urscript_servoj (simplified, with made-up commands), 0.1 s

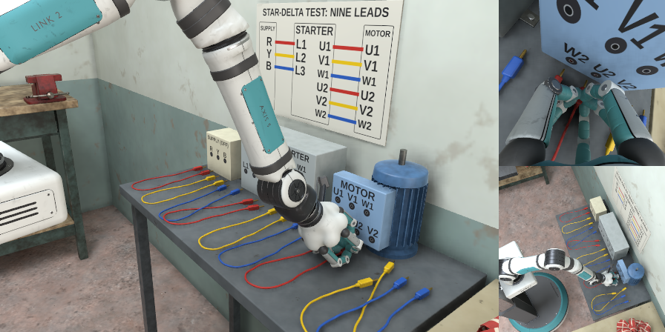R joints 31 54 104 -26 -24 122, 650 -308 19, 67 -20 -72, -49 -85 -21, 7, tips 0 -12 140, 7 -4 138, 6 7 138, -4 13 140, -12 -9 141. Torso joints 718. Base. Camera -56 -674 493, 69 63 -35, 68 -74 0
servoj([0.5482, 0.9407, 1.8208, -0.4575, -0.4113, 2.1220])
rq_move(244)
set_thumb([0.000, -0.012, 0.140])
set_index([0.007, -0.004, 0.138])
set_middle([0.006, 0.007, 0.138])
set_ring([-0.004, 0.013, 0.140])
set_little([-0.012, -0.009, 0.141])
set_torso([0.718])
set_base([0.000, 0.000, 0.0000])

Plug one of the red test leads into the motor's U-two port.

servoj([0.5485, 0.9364, 1.8258, -0.4568, -0.4122, 2.1209])
rq_move(255)
set_thumb([0.000, 0.000, 0.132])
set_index([-0.008, 0.002, 0.125])
set_middle([-0.006, -0.008, 0.124])
set_ring([0.006, -0.008, 0.123])
set_little([0.010, 0.005, 0.123])
